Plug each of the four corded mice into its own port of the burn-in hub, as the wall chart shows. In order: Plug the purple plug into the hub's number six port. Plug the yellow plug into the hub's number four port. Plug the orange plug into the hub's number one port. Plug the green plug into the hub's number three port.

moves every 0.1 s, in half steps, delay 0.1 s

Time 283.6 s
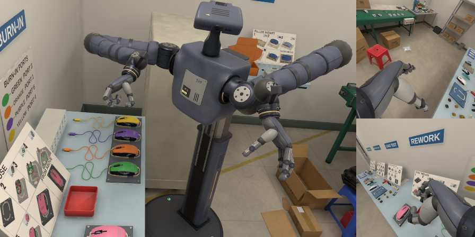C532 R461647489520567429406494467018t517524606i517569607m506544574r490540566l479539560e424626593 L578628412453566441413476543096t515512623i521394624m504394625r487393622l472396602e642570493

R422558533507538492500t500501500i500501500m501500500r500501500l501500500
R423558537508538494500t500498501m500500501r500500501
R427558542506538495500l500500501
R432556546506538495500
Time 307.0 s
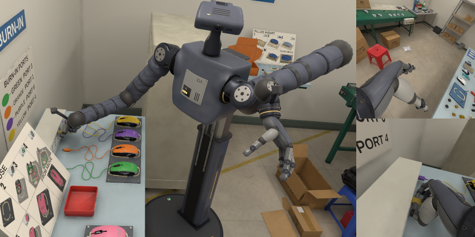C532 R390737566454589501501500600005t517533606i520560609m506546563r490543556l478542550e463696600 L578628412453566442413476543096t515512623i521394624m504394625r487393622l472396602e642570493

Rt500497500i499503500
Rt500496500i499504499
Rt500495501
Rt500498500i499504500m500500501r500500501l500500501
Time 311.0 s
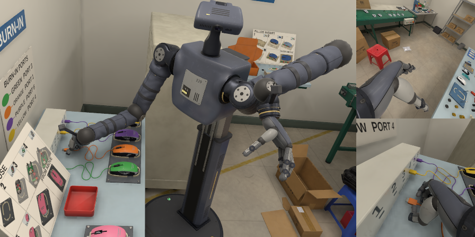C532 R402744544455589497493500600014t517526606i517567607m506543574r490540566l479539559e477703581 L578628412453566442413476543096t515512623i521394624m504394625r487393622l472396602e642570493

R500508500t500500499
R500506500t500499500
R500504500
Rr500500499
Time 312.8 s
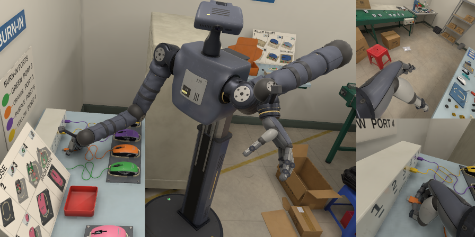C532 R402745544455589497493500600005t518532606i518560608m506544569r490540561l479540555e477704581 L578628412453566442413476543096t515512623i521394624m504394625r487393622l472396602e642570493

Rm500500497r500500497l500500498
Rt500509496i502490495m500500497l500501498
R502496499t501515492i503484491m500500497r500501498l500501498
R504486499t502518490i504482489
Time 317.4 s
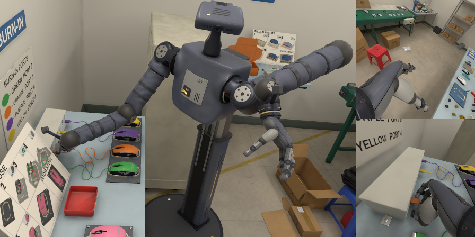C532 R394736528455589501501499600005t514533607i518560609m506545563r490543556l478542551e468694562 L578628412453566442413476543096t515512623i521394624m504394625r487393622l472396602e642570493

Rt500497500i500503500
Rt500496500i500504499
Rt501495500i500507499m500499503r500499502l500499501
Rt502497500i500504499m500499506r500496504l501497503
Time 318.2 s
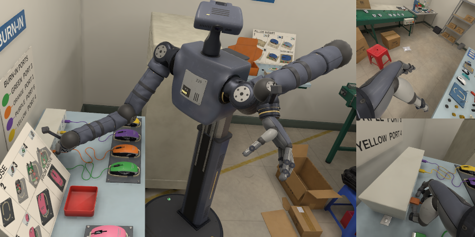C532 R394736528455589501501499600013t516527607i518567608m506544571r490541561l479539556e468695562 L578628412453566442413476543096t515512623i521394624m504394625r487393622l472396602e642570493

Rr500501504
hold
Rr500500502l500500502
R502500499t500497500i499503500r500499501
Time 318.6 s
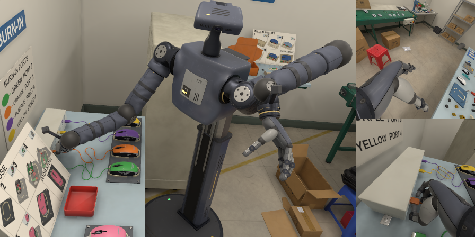C532 R394736528455589501501499600012t517528607i518567608m506543574r490542565l478539558e468695562 L578628412453566442413476543096t515512623i521394624m504394625r487393622l472396602e642570493

R506492498
R514486495500498500500t500497500r500499501l501500501
R529482489500494500500
R543484481500494500500
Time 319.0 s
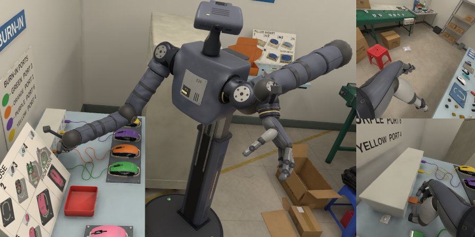C532 R397734527455589500499499600017t517525607i517570608m506543574r490540566l479539559e470696563 L578628412453566442413476543096t515512623i521394624m504394625r487393622l472396602e642570493

R550502473498494501500
R550522470500492500500
R541528472500494500500e520508497
R527522480500496500500e513504498
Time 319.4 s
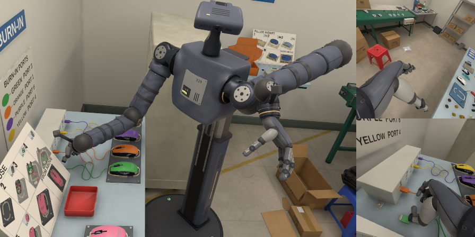C532 R408737520455589498494500600017t517525607i517570608m506543574r490540566l479539559e475698562 L578628412453566442413476543096t515512623i521394624m504394625r487393622l472396602e642570493

R514514489
R509506496499498498500
hold
hold
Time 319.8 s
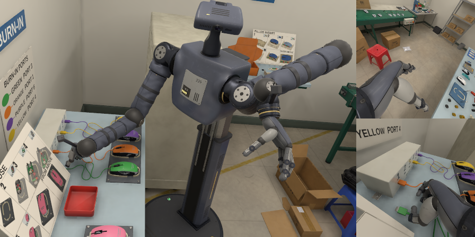C532 R410738519455589497493500600017t517525607i517570608m506543574r490540566l479539559e477699561 L578628412453566442413476543096t515512623i521394624m504394625r487393622l472396602e642570493

hold
R495502494
R493504488
R493506480
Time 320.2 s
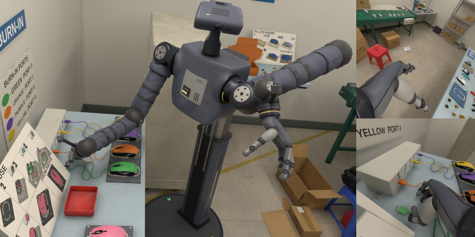C532 R409739518456590497493500600017t517525607i517570608m506543574r490540566l479539559e476698560 L578628412453566442413476543096t515512623i521394624m504394625r487393622l472396602e642570493

R491508477t500501500i500499499
R487512475500498500500t500503499i500496498m500500499r500500499
R485514474t501505498i501494497m500500497r500500497l500500498
R487518482t501507498i501492498
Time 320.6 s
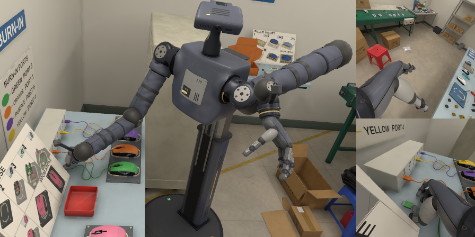C532 R406741513456590496492500600012t517528606i517566606m507543573r490540565l479539559e475695555 L578628412453566442413476543096t515512623i521394624m504394625r487393622l472396602e642570493

R490520493t500498501i500501502m500500501r500500501l500500501
R494516499i499504502
R498512501
R501510502t500496501
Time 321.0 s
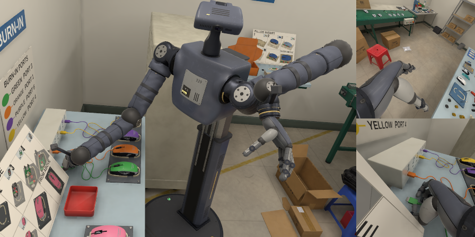C532 R405745512456590496492500600014t517527606i517568608m507543574r490540566l479539560e474694553 L578628412453566441413476543096t515512623i521394624m504394625r487393622l472396602e642570493

R500508500
hold
Rt500498501
Rt500503500i500496500
Rt500504500i501495500
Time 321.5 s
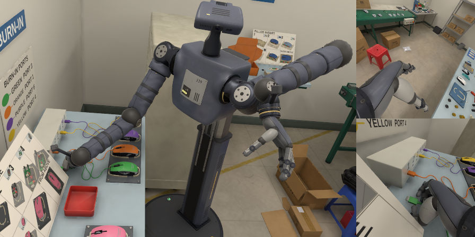C532 R405745512455589496492500600015t517525606i517568607m506543574r490540566l479539560e474694553 L578628412453566441413476543096t515512623i521394624m504394625r487393622l472396602e642570493

hold
Rt500503500i501495500
Ri500495500
Rt499502500
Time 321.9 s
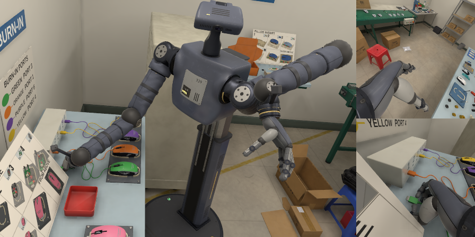C532 R405745512456589496492500600007t518530606i518561608m507543574r490540566l479539560e474693553 L578628412453566442413476543096t515512623i521394624m504394625r487393622l472396602e642570493

Rt499503500i500495500
Rt500501499i500498499l500500499
Rt500504498i501496498m500500497r500500497l500500497
Rt500506497i501494496l501500497
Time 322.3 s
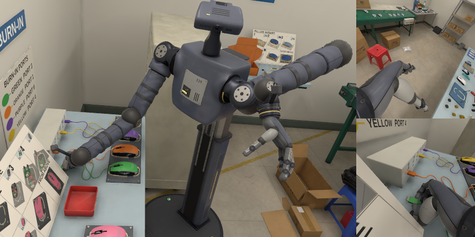C532 R405745512456589496492500600006t518531606i518559608m507543574r490540566l478539559e474693553 L578628412453566442413476543096t515512623i521394624m504394625r487393622l472396602e642570493

Rm500500497r500500497
Rt500507497i501492496m500500497r500500497l501501497
Rm500500497
Rm500500497r500500497
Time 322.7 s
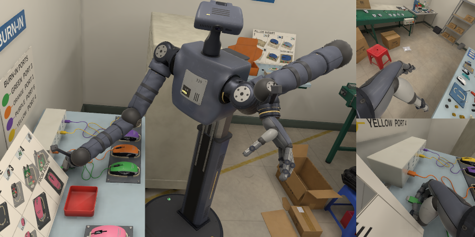C532 R405745512455589496492500600005t518532606i518560608m507543569r490540561l479540555e474693553 L578628412453566442413476543096t515512623i521394624m504394625r487393622l472396602e642570493

Rm500500497r500500497l500500498
Rt501508496i502489495m500500497l500500498
R501496504t501515492i503484491r500501498l500501498
R502486506t502518490i504481488m500501498r500501498
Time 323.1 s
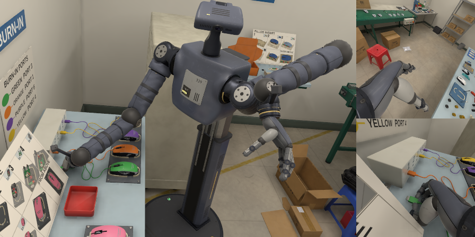C532 R405745512456590496492500600005t518532606i518560608m507543566r490540559l479540553e474694553 L578628412453566442413476543096t515512623i521394624m504394625r487393622l472396602e642570493

R506470508i504481488m500501498l500501499
R510456513t501513493i502485491m500501498r499501498l500501498
R509444526t500508496i501489495m500501498
R509440543l500501499
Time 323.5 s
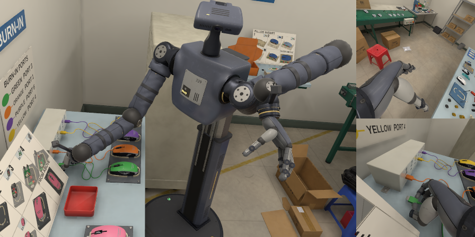C532 R407738514456590496492500600005t518532607i518560608m507545563r490542557l478542551e475696557 L578628412453566442413476543096t515512623i521394624m504394625r487393622l472396602e642570493

R504460566t500510495i502488494r500502499e498522561
R499484586t501512494i503487492e500524577
R496498595t501513493i503486491e504524582
R494500596t500508496i502489494
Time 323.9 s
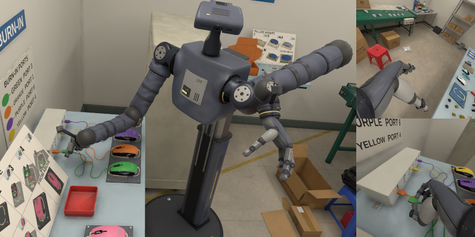C532 R407731529456590496492500600005t518532607i519559609m507545562r490543556l478542550e476701573 L578628412453566442413476543096t515512623i521394624m504394625r487393622l472396602e642570493

R494502596t500506497i500491495
R495504591e520514570
R494516572e528512544
R489528548e523508525
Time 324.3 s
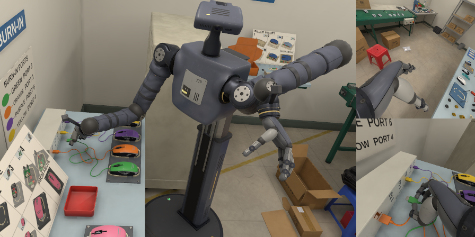C532 R406732549456590496492500600005t518532607i519559609m507545562r490543556l478542550e480705587 L578628412453566442413476543096t515512623i521394624m504394625r487393622l472396602e642570493

R483526525e506502511
R480518510
R484508502
R493502500
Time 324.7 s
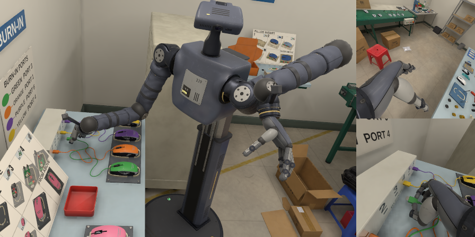C532 R402737554456590496492500600005t518532607i519559609m507545562r490543556l478542550e480705588 L578628412453566442413476543096t515512623i521394624m504394625r487393622l472396602e642570493

R497498500
hold
hold
hold
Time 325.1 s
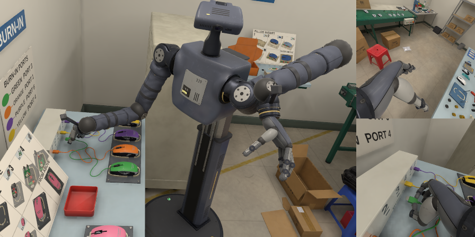C532 R402736554456590496492500600005t518532607i519559609m507545562r490543556l478542550e480705588 L578628412453566442413476543096t515512623i521394624m504394625r487393622l472396602e642570493

hold
R492500499500502500500
R482500499500504500500
R479500498500504500500
R480500497500504500500
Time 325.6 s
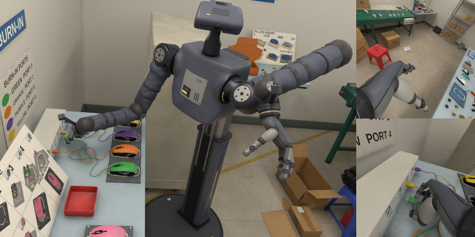C532 R398736554456590497494500600005t518532607i519559609m507545562r490543556l478542550e477704586 L578628412453566442413476543096t515512623i521394624m504394625r487393622l472396602e642570493

R484500499
R487498500
R491500502
R493500500
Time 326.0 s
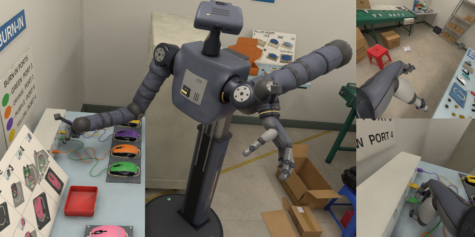C532 R396736554456590498495500600005t518532607i519559609m507545562r490543556l478542550e476703585 L578628412453566442413476543096t515512623i521394624m504394625r487393622l472396602e642570493

R494500499500502500500
R496500498500504500500t501507496
R496500498498504501500t502511494i502487492m500500501r500500501l500499501
R494500499498504501500t502513493i502485491
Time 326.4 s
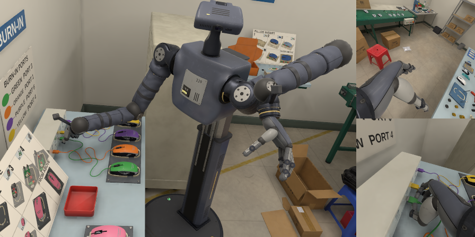C532 R395736554455589498498501600005t518532607i520559609m507545563r490543556l478542551e475703584 L578628412453566442413476543096t515512623i521394624m504394625r487393622l472396602e642570493

R494500499500504500500t502516492i503483489
R492500499t502518490i502480487r500500499
R492502499500502500500t503521488i503478484m500500499
R490502500500502500500t504524485i506477482
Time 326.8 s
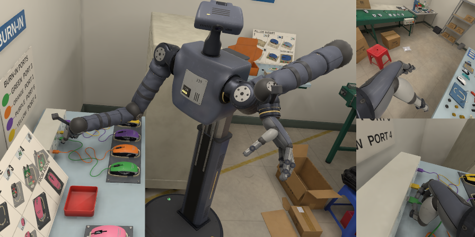C532 R395737553455589499499500600005t518532607i518559609m507545563r490543556l478541551e474702582 L578628412453566442413476543096t515512623i521394624m504394625r487393622l472396602e642570493

R487500500500502500500t504526483i506475480
R482500499500502500500
R479500498500502500500l501501499
R477500499
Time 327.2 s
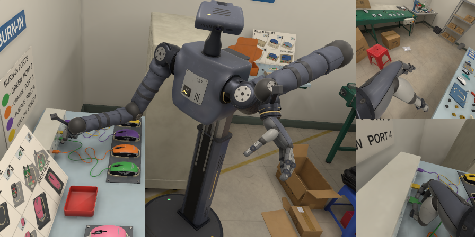C532 R393737553456590500501500600005t516532607i518560609m507545562r490543556l478542551e473702581 L578628412453566442413476543096t515512623i521394624m504394625r487393622l472396602e642570493

R480500500
R481500502
hold
R484498502
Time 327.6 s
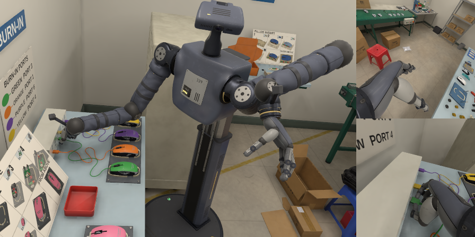C532 R393737553456590501501500600005t515532607i518559608m507545562r490543555l478542550e472701580 L579628412453566442413476543096t515512623i521394624m504394625r487393622l472396602e642570493

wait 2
R493500500t504514493i503486492
R500500500t501500500i500499500
R500502500t500498500i500501500
Rt500497501i500503500
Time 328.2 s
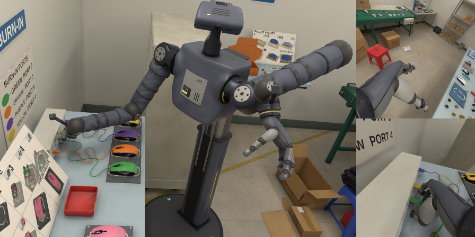C532 R393737553455589500501500600006t516532607i518560609m507545562r490543555l478542550e473702581 L578628412453566442413476543096t515512623i521394624m504394625r487393622l472396602e642570493

Rt500496500i500504500
hold
Ri499503499m500500501r500499501l500499501
R503500500t501501499m500499505r500498504l500498504
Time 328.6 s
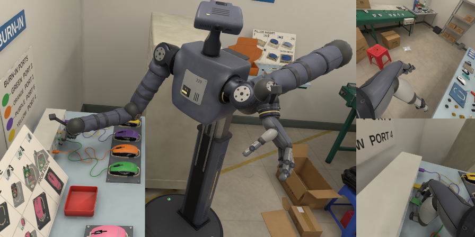C532 R393737553455589500501500600012t516528607i517565608m507545563r490543556l478542551e473702581 L578628412453566442413476543096t515512623i521394624m504394625r487393622l472396602e642570493

R511500502500496503500m500498507l501498506
R521502502500490503500m500498508r500498506l500499504
R524502502500490503500t501500500m500500506
R521500502500492503500r500499504l500500502
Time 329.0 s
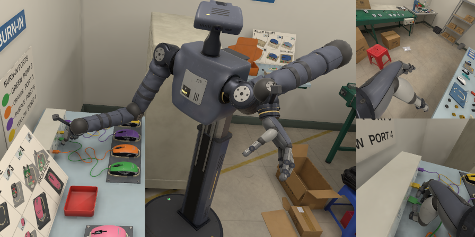C532 R396737553454589498496500600010t517529606i517565608m507543571r490540562l478540556e476703584 L578628412453566442413476543096t515512623i521394624m504394625r487393622l472396602e642570493

R513500500501494502500
R506502501501496502500i500499500m500500501r500500502
R502500499500498500500m500500501r500500502l500500502
Rm500500501
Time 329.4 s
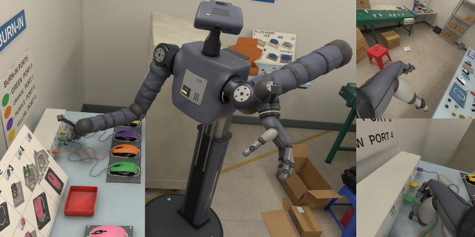C532 R398737553453588496493500600010t517529607i517565608m507544573r490540565l478540558e478704586 L578628412453566442413476543096t515512623i521394624m504394625r487393622l472396602e642570493

R500500500
Rl501499501
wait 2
R497500500500504500500t500498500i500503500
R494500499500510500500m500500501
R490500497500516500500
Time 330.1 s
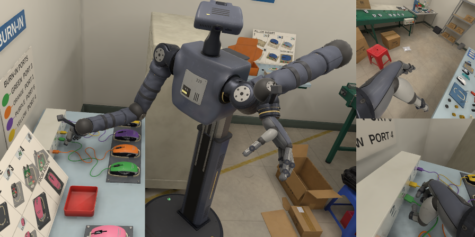C532 R397737553453588497495500600012t517528607i517566608m507544574r490540566l479539560e477704584 L578628412453566442413476543096t515512623i521394624m504394625r487393622l472396602e642570493

R488498497500520500500e478490474
R487498500500514500500
R488498501
R491500502
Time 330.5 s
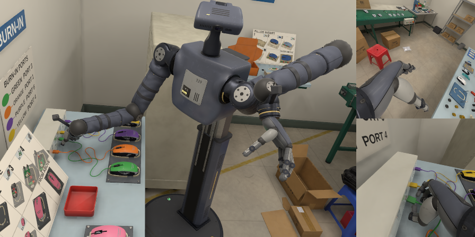C532 R395737553453588503506500600014t517527607i517568608m507544574r490540566l479539560e474702580 L578628412453566442413476543096t515512623i521394624m504394625r487393622l472396602e642570493

hold
R498500501
Rt500504500i500496500
Rt500505500i500495500
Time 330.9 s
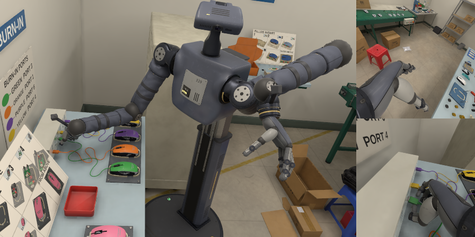C532 R394737553453588502506500600013t517528607i517567608m507544574r490540566l479539560e474702580 L578628412453566442413476543096t515512623i521394624m504394625r487393622l472396602e642570493

Ri500495500
Ri501495500
Rt500497500i500499500
Rt501503497i501495497m500500499r500500499l500500499
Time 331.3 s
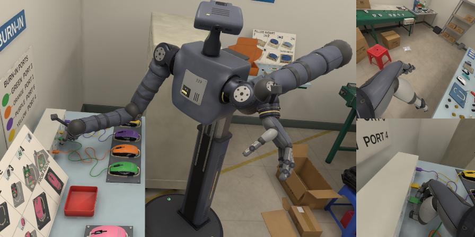C532 R394737553453588502506500600007t517531607i518561608m507544574r490540566l479539560e474702580 L578628412453566442413476543096t515512623i521394624m504394625r487393622l472396602e642570493

Rt502514492i503487491m500500497r500500497l500500498
Rt503524486i505478485l501500497
Rt503524486i505478485m500500497r500500497
R498498501500492500500t503524486i504477485m500500497r500500497l501501497
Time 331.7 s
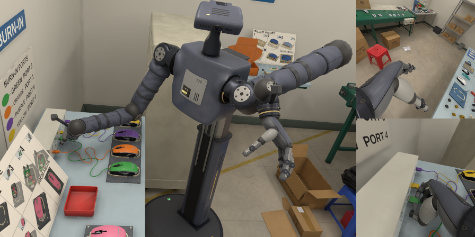C532 R394737553453588502505500600005t518532606i519560607m507544571r490540563l479539557e474702580 L578628412453566442413476543096t515512623i521394624m504394625r487393622l472396602e642570493

R498498504500484500500i505477484m500500497r500500497
R498498507500482500500i505477484m500500497r500500497l500500498
R498498507500486500500m500500497r500500497l500500498
R495498504
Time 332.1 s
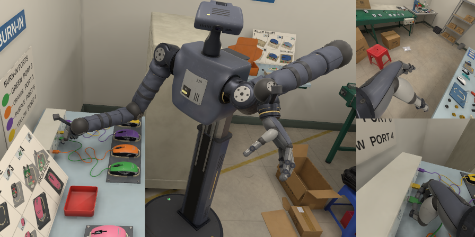C532 R394737553453588497494500600004t518532607i518560608m507544567r491540559l479540554e475703585 L578628412453566442413476543096t515512623i521394624m504394625r487393622l472396602e642570493

R491500502500502500500t503524483i505477482m500500497r500501498l500501498
R490500500500508500500
R487500500500508500500
R484500499500506500500t504524484i505476482m500501498r499501499l500501499
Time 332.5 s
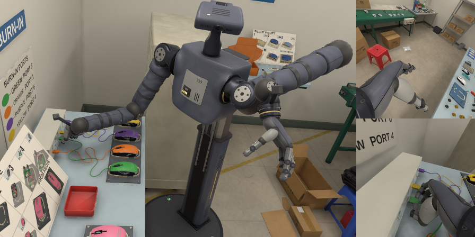C532 R394737554454589499498500600004t516533606i518560608m507544565r491540557l479541552e474703584 L578628412453566442413476543096t515512623i521394624m504394625r487393622l472396602e642570493

R483500500500506503500
R481498502
R478498501500502500500r500502499
R477498499
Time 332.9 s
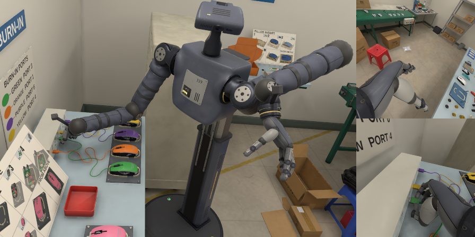C532 R392737553453588500500500600004t514533606i518560609m507545563r490542556l478541551e473702582 L578628412453566442413476543096t515512623i521394624m504394625r487393622l472396602e642570493

R478500501
R481500502
R481496502
Rt509522486
